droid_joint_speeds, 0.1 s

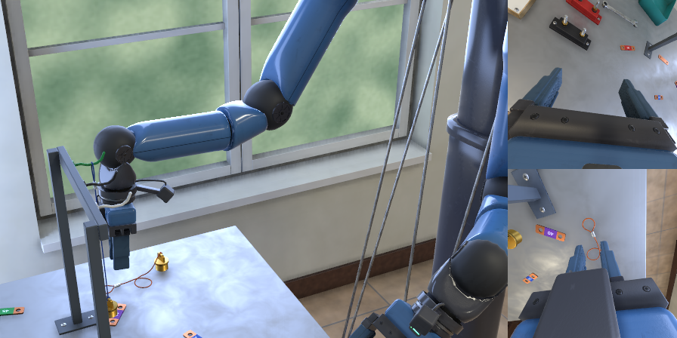R joints 0 28 68 1 -92 14, 619 -211 64, 7 1 -100, -23 -97 -3, 28. L joints 31 -5 111 31 -72 160, 514 350 127, 70 -15 -70, 8 -96 28, 94. Torso joints 788. Base. Camera 1042 890 849, -49 -74 -46, -83 55 -1

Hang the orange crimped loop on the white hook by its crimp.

[-0.02, 0.21, -0.45, -0.07, -0.04, -0.56, 0.71, 0.00, 0.00, 0.00, 0.00, 0.00, 0.00, 0.00, 0.000, 0.000, 0.000, 0.00]
